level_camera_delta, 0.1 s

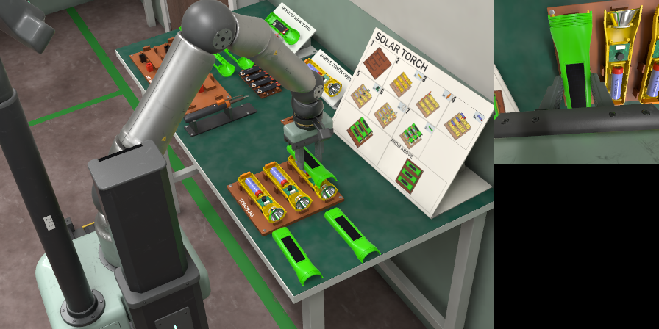R 56 1131 1286, 0 100 0, -89 0 -45, 40. Camera 1206, -6 66 75, 100 9 0

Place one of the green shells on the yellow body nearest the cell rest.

R501501499500500500492
